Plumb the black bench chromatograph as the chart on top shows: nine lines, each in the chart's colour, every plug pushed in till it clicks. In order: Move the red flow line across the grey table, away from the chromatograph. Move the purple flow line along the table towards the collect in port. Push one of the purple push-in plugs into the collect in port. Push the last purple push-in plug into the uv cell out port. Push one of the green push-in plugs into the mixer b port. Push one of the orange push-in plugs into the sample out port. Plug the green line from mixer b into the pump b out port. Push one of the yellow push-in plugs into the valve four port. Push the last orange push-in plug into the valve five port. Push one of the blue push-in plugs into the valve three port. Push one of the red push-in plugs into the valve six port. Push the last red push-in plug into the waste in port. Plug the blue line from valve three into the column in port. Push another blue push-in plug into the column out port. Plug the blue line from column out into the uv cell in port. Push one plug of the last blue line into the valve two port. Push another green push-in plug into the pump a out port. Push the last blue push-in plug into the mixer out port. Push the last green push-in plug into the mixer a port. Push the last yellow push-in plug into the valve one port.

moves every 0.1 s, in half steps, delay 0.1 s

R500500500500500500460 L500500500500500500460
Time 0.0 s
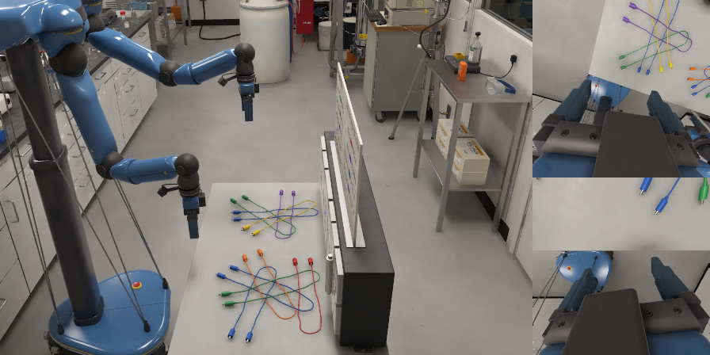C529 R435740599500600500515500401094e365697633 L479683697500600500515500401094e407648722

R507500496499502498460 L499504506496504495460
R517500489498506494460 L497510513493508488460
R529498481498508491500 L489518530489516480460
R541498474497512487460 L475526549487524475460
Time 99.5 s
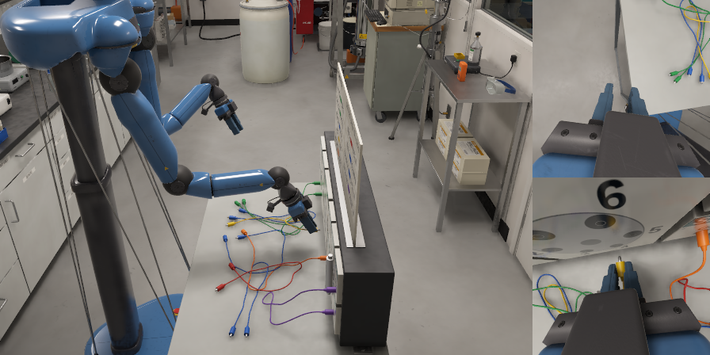C529 R535753612550586498496500400013e426695601 L467720745547587484467500406028e386700703

hold
hold
R510500502500500503500
R518498503
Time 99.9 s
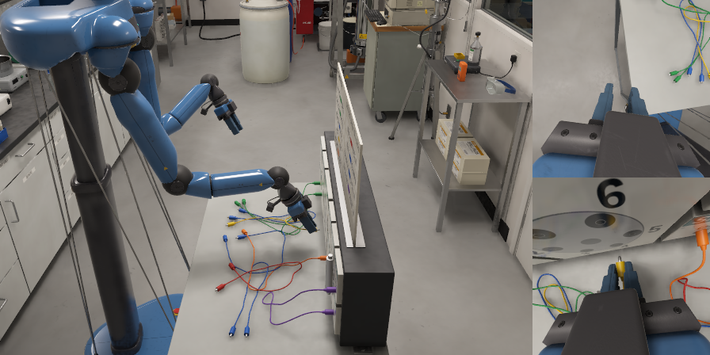C529 R534753612550586498496500400013e426695601 L466720744547587484467500406028e386700703

R518498500500500503500
R517500499
R518498500501500502500
R520498499500500503500
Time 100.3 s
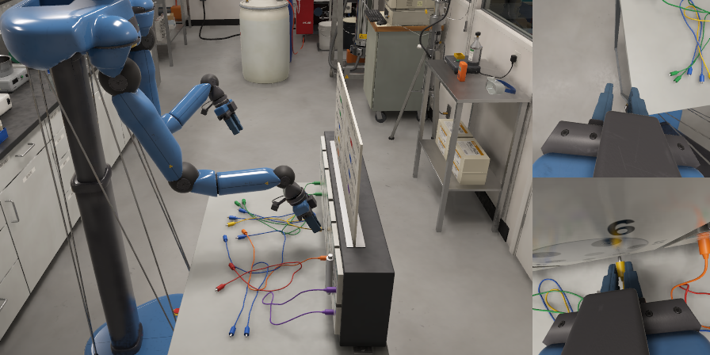C529 R539753612549587498496500400013e431693601 L466720745547587484467500406028e386700703

R526498500501500504500
R530498499
R527498498
R520498499500500497500
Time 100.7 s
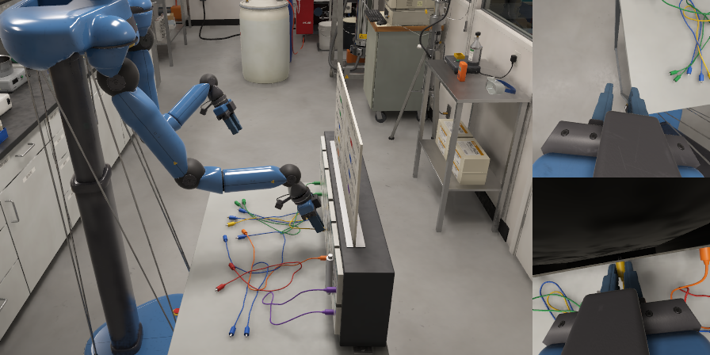C529 R541753612545589498496500400013e437690602 L465720744547587484467500406028e386700703

hold
hold
R512498498
R504498499499500496514
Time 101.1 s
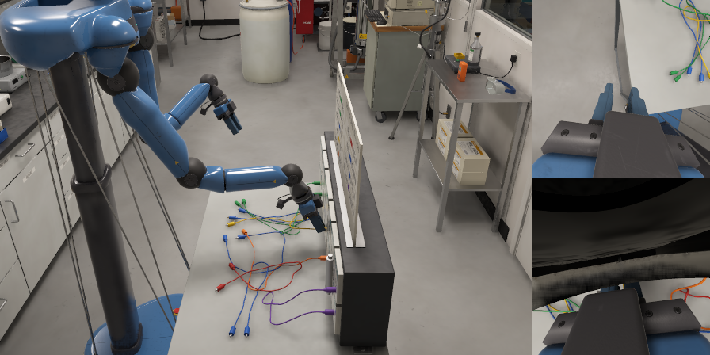C529 R541753612544590498496500400013e438690602 L466720744547587484467500406028e386700703

hold
hold
hold
hold
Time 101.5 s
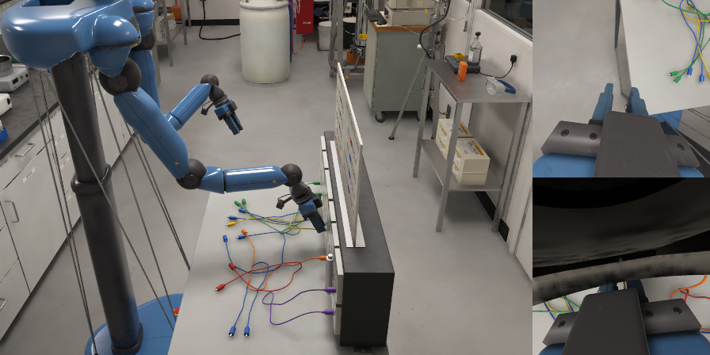C529 R542753613545589498496500400026e437691602 L466720745547587484467500406028e386700703

hold
R500498497
R487488497500500497500
R464476501502498499500
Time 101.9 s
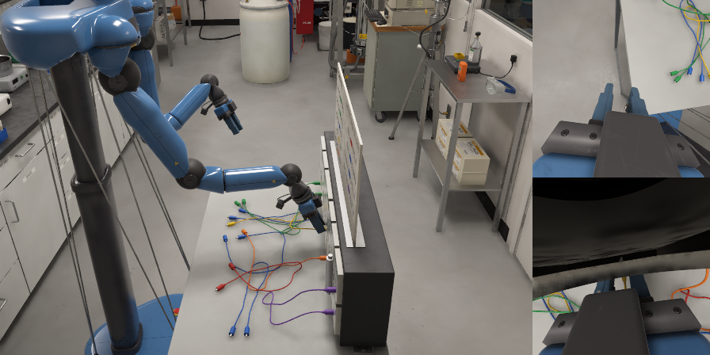C529 R542753612545589498496500400027e437691602 L466720745547587484467500406028e386700703

R428468510497486505500
R400466517493468511500
R392486526491444518500
R400510533489426525500
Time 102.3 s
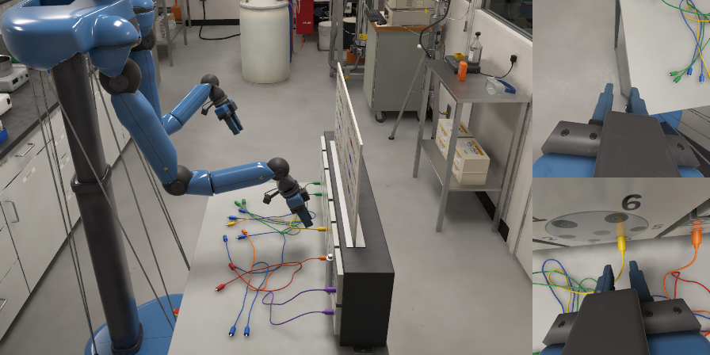C529 R528746614543590501508498400027e424696600 L467720744547587484467500406028e386700703

R413520536492418525500
R420522535497414521500
R424522534501412517500
R426518533506412513500
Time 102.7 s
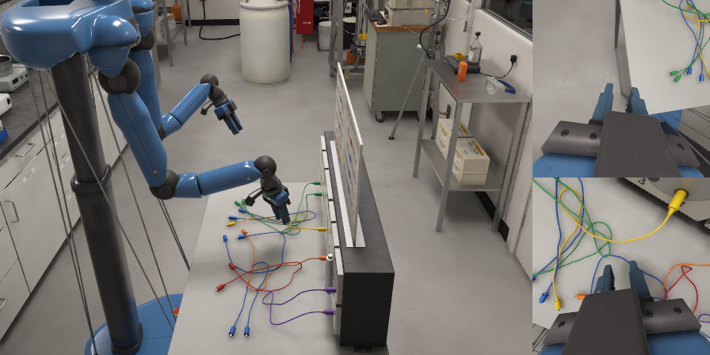C529 R507749621522596515564498423027e416698599 L466720745547587484467500406028e386700703

R426514533510414510500
R427514531516414507500
R429512530521414503500
R435512528524416501500
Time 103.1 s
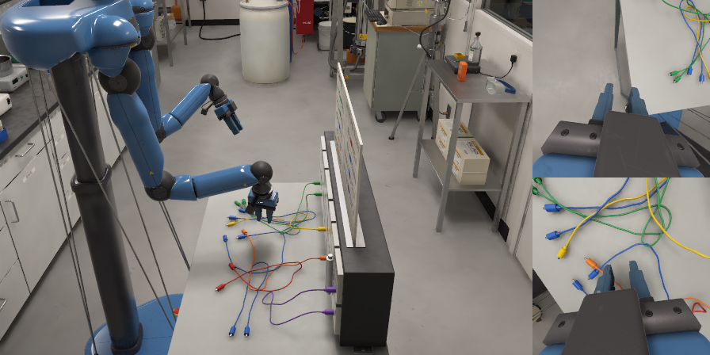C529 R491753628499595530598507480027e413699598 L466720745547587484467500406028e386700703

R439516524524422498500
R445518522526432497500
R460522515522452498500
R478524508513474497500
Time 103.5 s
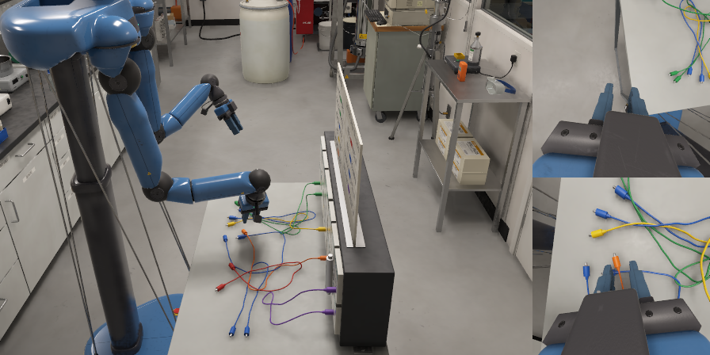C529 R477756634479589541592504539027e411699598 L466720744547587484467500406028e386700703

R491514502506490498500
hold
hold
hold
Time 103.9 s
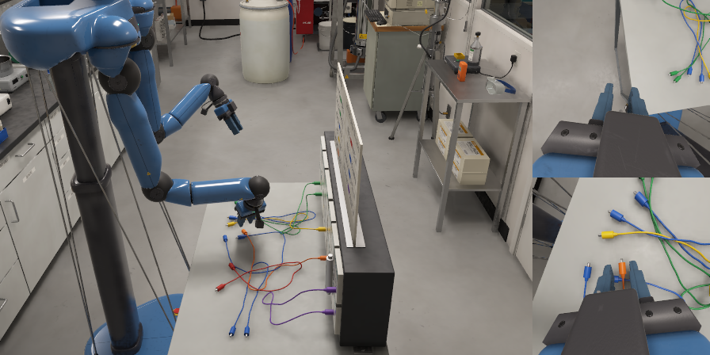C529 R474760635475586544587500550027e411699598 L466720744547587484467500406028e386700703

R498512504498506501492
R494526508498512501500
R492538506500510500500
R497542503500506500500
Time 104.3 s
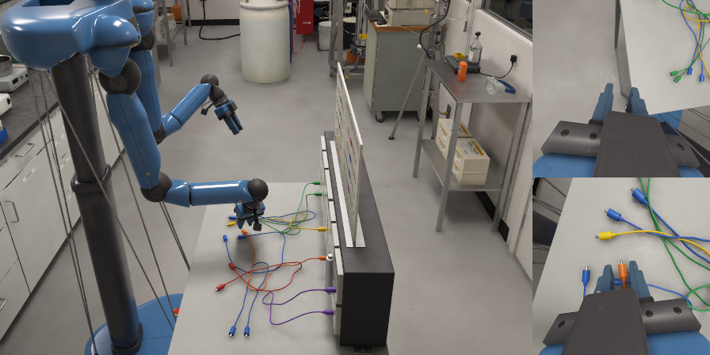C529 R474764636477587544589501545027e410699598 L466720745547587484467500406028e386700703

R498536501500504500500
R502526499
R503512495
R507502489
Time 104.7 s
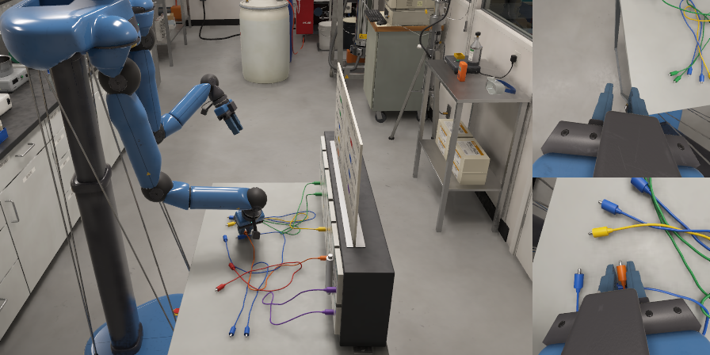C529 R474771636478586545590501543019e410699598 L466720744547587484467500406028e386700703

hold
hold
hold
hold
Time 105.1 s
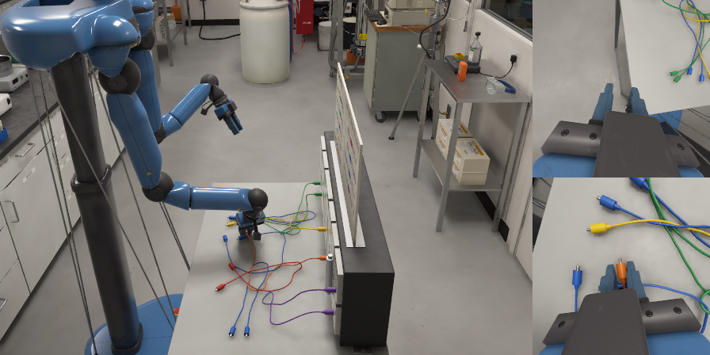C529 R474771635478586545590501543019e411699598 L466720745547587484467500406028e386700703

R500500497
R501500494499500498480
R502500496
R502500499500500500500
R500500500
